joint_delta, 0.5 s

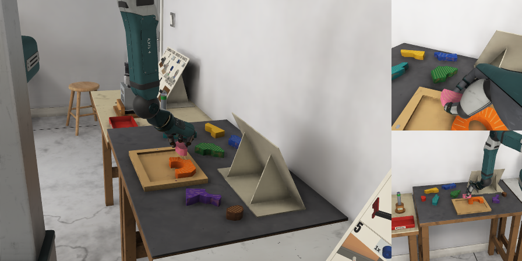R joints 59 77 99 -42 44, 381 -462 71, 50 -2 -86, -4 -100 0, 13, tips 16 27 125, 15 66 125, 7 44 63. Torso joints 909. Base. Camera -729 -281 557, 91 -19 -36, -19 -98 4

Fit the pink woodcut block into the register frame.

R494515472510496487t501512497i502487496m500500501 B500500500
